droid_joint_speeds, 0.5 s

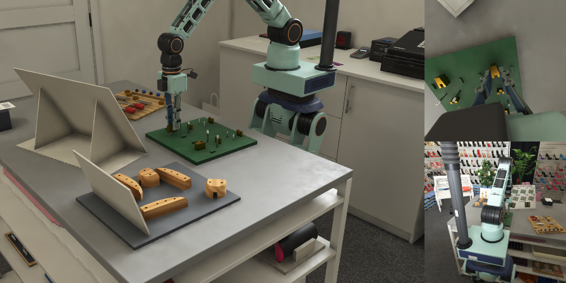R joints 5 44 2 91 -2 45 -1, 573 -28 57, -1 0 -100, -1 -100 0, 21. Torso joints 429. Base. Camera 1454 1177 638, -61 -69 -40, -75 66 1

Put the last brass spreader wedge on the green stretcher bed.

[0.00, 0.04, 0.00, 0.01, 0.00, -0.04, 0.00, 0.92, 0.000, 0.000, 0.000, 0.000]
